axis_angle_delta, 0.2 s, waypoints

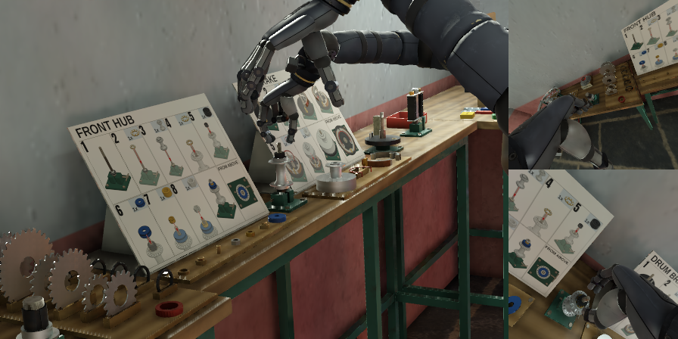R 562 -346 1010, 1 0 -100, 92 -39 1, 33, tips 15 23 124, 23 70 125, 6 71 125, -9 40 66, -21 40 59. L 464 353 1190, 0 0 -100, -100 0 0, 96, tips 15 12 123, 21 -106 124, 4 -106 125, -13 -107 122, -28 -104 102. Base. Camera 362 1483 1353, 14 -97 -22, -99 -13 -7

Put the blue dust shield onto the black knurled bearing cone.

right position: 0.0 0.0 0.0; rotation: 0.03 0.11 0.99 1.0; gripper: 3.6; thumb: 0.0 -0.5 0.1; index: -0.1 0.8 0.2; middle: 0.0 -0.6 -0.3; ring: 0.0 0.0 0.1; little: 0.0 0.0 0.1
left position: 0.0 0.1 0.0
base: 0.0 0.0 0.1
